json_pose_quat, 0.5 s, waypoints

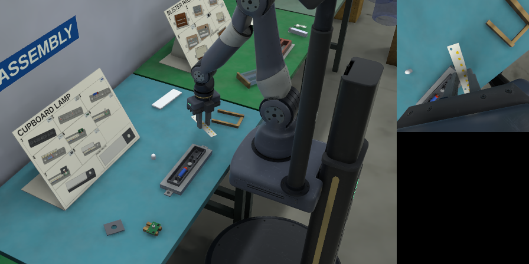R 334 0 98, 0 -1 -100, -52 -86 1, 23. Base. Camera -289 1272 1204, 35 -69 -63, -89 -45 0
{"arm": {"position": [0.334, 0.000, 0.098], "rotation": [0.004, 0.963, -0.269, 0.001], "gripper": 0.023}, "base": [0.000, 0.000, 0.000]}

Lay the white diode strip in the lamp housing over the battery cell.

{"arm": {"position": [0.326, 0.124, 0.088], "rotation": [0.000, 0.743, -0.670, -0.004], "gripper": 0.020}}
